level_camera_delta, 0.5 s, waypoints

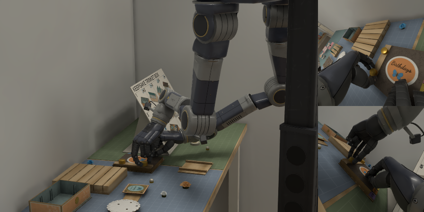R -44 652 1860, -64 75 -17, -73 -66 -18, 0, tips 15 50 121, 25 52 126, 7 54 127, -10 41 61, -22 40 56. L -67 638 1774, 0 100 0, 78 0 62, 26, tips 15 -26 124, 24 -67 125, 6 -68 125, -10 -40 66, -21 -39 59. Base. Camera 678, -1 24 97, 100 2 0

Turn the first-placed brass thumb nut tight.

R502509501501500498500t501497501i498493498m499492496r500500500l500500500 L498502500500507500491t500496500i500505500m501505500r500500500l500500500 B500500500
